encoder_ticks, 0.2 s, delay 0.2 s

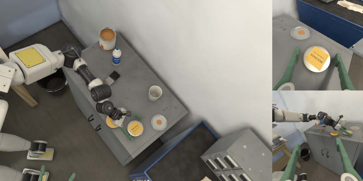R joints 62 46 -23 142 -53 4 -100, 410 -50 201, 12 96 -24, 99 -14 -4, 124. L joints 90 46 -67 102 -39 -41 -84, 756 234 21, 76 -21 -62, -27 -96 0, 124. Torso joints 403. Camera 630 -62 1309, 7 38 -92, 99 10 12
2750,2576,1786,3663,1441,2089,915,124,3077,2566,1290,3205,1608,1581,1088,124,403

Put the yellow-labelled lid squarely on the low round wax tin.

2750,2575,1786,3663,1441,2089,915,124,3077,2566,1290,3205,1609,1581,1088,79,403
